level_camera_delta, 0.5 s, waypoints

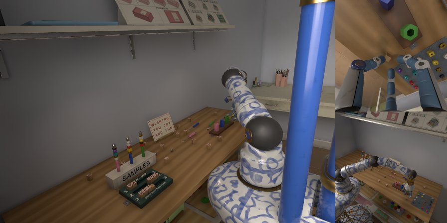R 419 480 1217, 0 100 0, 35 0 94, 31, tips 0 -24 147, 20 11 146, -20 12 146. Base. Camera 546, -3 32 95, 100 9 0

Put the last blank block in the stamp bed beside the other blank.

R501501503501500500499t500501499i500500500m500500500 B500500500
